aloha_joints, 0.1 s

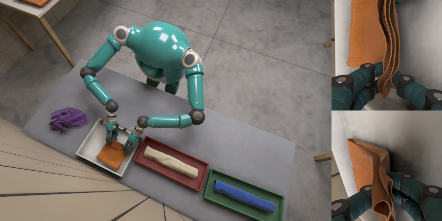R joints 83 41 -61 96 31 -65 -108, 654 -32 40, 69 21 -69, -71 0 -71, 0, tips 0 -9 147, 12 7 148, -12 8 148. L joints 85 50 -66 99 37 -59 72, 657 79 37, 68 -21 -70, -72 1 -70, 0, tips 0 10 146, 12 -5 148, -12 -5 148. Torso joints 412. Base. Camera 766 370 1116, -39 -16 -91, -43 90 2
[1.481, 0.874, -1.156, 1.722, 0.637, -1.034, 1.265, 0.00, 0.000, 0.010, 0.146, 0.012, -0.005, 0.148, -0.012, -0.005, 0.148, 1.445, 0.723, -1.063, 1.678, 0.550, -1.139, -1.887, 0.00, 0.000, -0.009, 0.147, 0.012, 0.007, 0.148, -0.012, 0.008, 0.148, 0.412, 0.000, 0.000, 0.000]

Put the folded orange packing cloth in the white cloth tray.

[1.484, 0.873, -1.155, 1.715, 0.642, -1.032, 1.259, 0.03, 0.000, 0.012, 0.145, 0.012, -0.011, 0.147, -0.012, -0.011, 0.147, 1.449, 0.722, -1.060, 1.667, 0.564, -1.134, -1.895, 0.04, 0.000, -0.012, 0.145, 0.012, 0.011, 0.147, -0.012, 0.011, 0.146, 0.412, 0.000, 0.000, 0.000]
